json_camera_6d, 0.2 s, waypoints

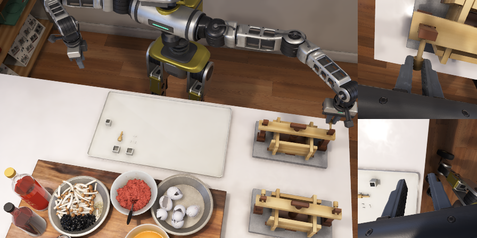R -411 -242 1570, 4 51 86, -10 -85 51, 34. L 592 6 1446, 5 47 88, -98 -14 13, 15. Base. Camera 1432, -4 -51 -86
{"right": {"position": [-0.411, -0.242, 1.570], "rotation": [-0.995, 0.104, -0.015, -0.097, -0.854, 0.511], "gripper": 0.034}, "left": {"position": [0.592, 0.006, 1.446], "rotation": [-0.186, 0.869, -0.458, -0.981, -0.141, 0.131], "gripper": 0.015}, "base": [0.000, 0.000, 0.000]}

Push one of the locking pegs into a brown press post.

{"right": {"position": [-0.411, -0.242, 1.570], "rotation": [-0.995, 0.104, -0.015, -0.097, -0.854, 0.511], "gripper": 0.034}, "left": {"position": [0.592, 0.008, 1.442], "rotation": [-0.184, 0.887, -0.423, -0.981, -0.139, 0.135], "gripper": 0.014}, "base": [0.000, 0.000, 0.000]}
